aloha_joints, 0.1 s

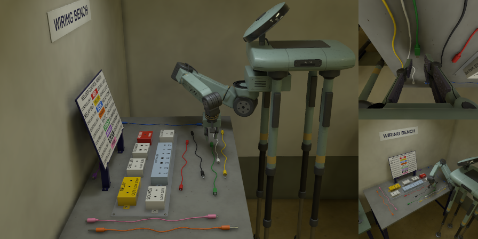R joints 17 113 -78 136 -52 106 29, 404 150 59, 1 -46 -89, 100 1 0, 28. Torso joints 599. Base. Camera 442 1975 877, 6 -93 -37, -100 -5 -3
[0.302, 1.979, -1.362, 2.372, -0.908, 1.843, 0.513, 0.23, 0.599, 0.000, 0.000, 0.000]

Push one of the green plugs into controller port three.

[0.290, 1.950, -1.401, 2.395, -0.971, 1.787, 0.530, 0.23, 0.599, 0.000, 0.000, 0.000]
